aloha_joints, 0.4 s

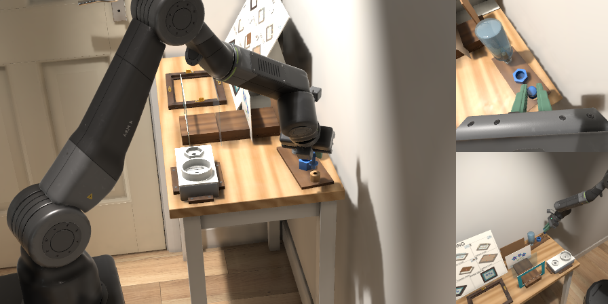R joints -19 47 75 46 32 109, 663 252 85, 37 53 -76, 82 -57 0, 16. Torso joints 420. Base. Camera 114 -1154 989, 21 83 -51, 96 -27 -5
[-0.332, 0.820, 1.312, 0.811, 0.560, 1.899, 0.15, 0.420, 0.000, 0.000, 0.000]

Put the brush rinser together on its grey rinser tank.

[-0.425, 0.648, 1.489, 0.772, 0.512, 1.956, 0.00, 0.420, 0.000, 0.000, 0.000]
